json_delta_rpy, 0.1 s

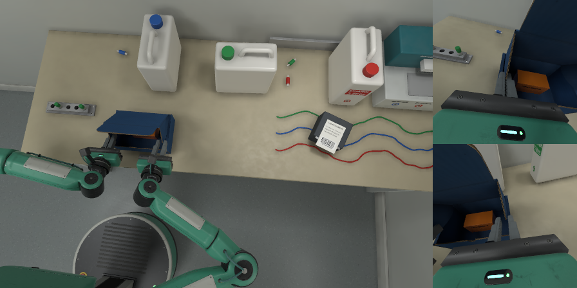R 616 -277 943, 85 4 -52, 5 -100 0, 16. L 625 -86 927, 88 5 -46, 6 -100 1, 3. Base. Camera 454 -518 1883, 20 4 -98, 13 -99 -2

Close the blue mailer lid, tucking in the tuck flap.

{"right": {"position": {"x": -4.3, "y": -6.0, "z": 7.8}, "rotation": {"roll": -1.2, "pitch": 1.2, "yaw": 3.2}}, "left": {"grip": 0.04}}
